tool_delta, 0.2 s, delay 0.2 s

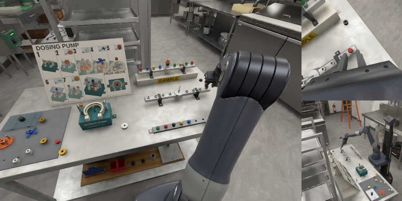R 339 459 615, 4 87 50, 100 0 -8, 28. Base. Camera 543, 0 69 73, 100 0 0

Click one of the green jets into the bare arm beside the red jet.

R424527460494501510500
